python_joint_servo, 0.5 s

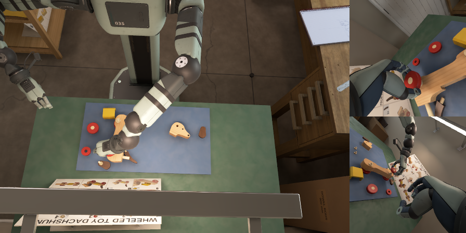R joints 151 106 41 129 51 -6 -99, 420 -287 187, 26 22 -94, 72 60 34, 16, tips 14 19 91, 14 59 91, 5 37 62, -8 34 55. L joints 97 2 65 58 34 -30 -101, 568 -74 98, 2 2 -100, -12 99 2, 43, tips 13 -11 104, 20 -66 105, 5 -67 105, -8 -35 47. Torso joints 791. Base. Camera 755 123 1065, -32 6 -95, -1 100 6
right.servo_j([2.627, 1.843, 0.721, 2.244, 0.887, -0.109, -1.721])
right.gripper.move(0.016)
right.move_thumb(0.014, 0.019, 0.091)
right.move_index(0.014, 0.059, 0.091)
right.move_middle(0.005, 0.037, 0.062)
right.move_ring(-0.008, 0.034, 0.055)
left.servo_j([1.688, 0.041, 1.135, 1.004, 0.599, -0.517, -1.756])
left.gripper.move(0.043)
left.move_thumb(0.013, -0.011, 0.104)
left.move_index(0.020, -0.066, 0.105)
left.move_middle(0.005, -0.067, 0.105)
left.move_ring(-0.008, -0.035, 0.047)
torso.move(0.791)
base.move(0.000, 0.000, 0.000)

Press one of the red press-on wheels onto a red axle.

right.gripper.move(0.017)
right.move_middle(0.005, 0.037, 0.061)
left.servo_j([1.671, 0.049, 1.134, 1.009, 0.580, -0.504, -1.762])
left.gripper.move(0.028)
left.move_thumb(0.014, -0.031, 0.101)
left.move_index(0.019, -0.055, 0.104)
left.move_middle(0.005, -0.057, 0.103)
